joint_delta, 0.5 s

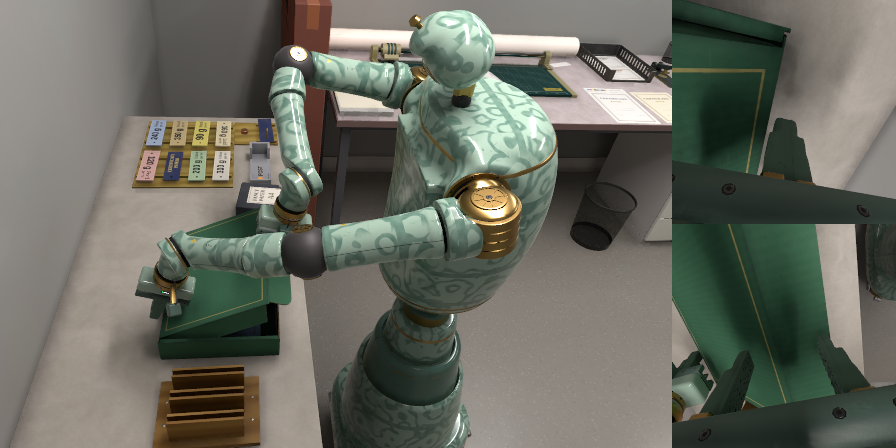R joints 108 3 -116 105 102 -77 37, 409 30 993, 27 1 -96, -96 1 -27, 65. L joints 83 2 -114 36 108 -55 -38, 664 88 882, 34 -8 -94, 94 0 34, 0. Torso joints 385. Base. Camera 436 915 1823, -14 -76 -63, -99 11 9

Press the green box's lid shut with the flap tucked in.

R491501496493492503495500 L513521486555481508540500
